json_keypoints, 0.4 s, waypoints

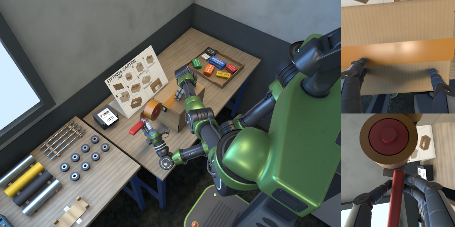R 611 59 271, 94 -32 -9, -8 5 -100, 16, tips 0 -17 145, 12 18 146, -12 13 145. L 581 -286 223, 14 -1 -99, -16 -99 -2, 126, tips 0 76 145, 12 -74 147, -12 -74 146. Base. Camera 66 544 1368, 35 -46 -82, -79 -61 1
{"right": {"points": [497.5, 97.2, 282.0, 612.3, 58.4, 288.6, 609.3, 60.3, 252.7], "thumb": [0.0, -17.5, 145.2], "index": [11.5, 18.0, 146.4], "middle": [-11.5, 13.4, 144.7]}, "left": {"points": [564.1, -285.4, 341.5, 569.4, -358.2, 221.4, 592.7, -214.0, 223.9], "thumb": [0.0, 76.2, 144.9], "index": [11.5, -74.0, 146.9], "middle": [-11.5, -74.1, 146.2]}, "base": [0.0, 0.0, 0.000]}

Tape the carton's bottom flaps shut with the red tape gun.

{"right": {"points": [497.3, 98.6, 255.4, 611.4, 60.0, 254.9, 609.7, 60.9, 234.0], "thumb": [0.0, 10.2, 131.7], "index": [11.5, -6.3, 135.9], "middle": [-11.5, -6.3, 136.0]}, "left": {"points": [562.6, -284.8, 334.2, 567.5, -357.4, 214.1, 590.8, -213.2, 216.7], "thumb": [0.0, 76.2, 145.4], "index": [11.5, -73.3, 147.0], "middle": [-11.5, -69.8, 148.0]}, "base": [0.0, -0.2, 0.000]}
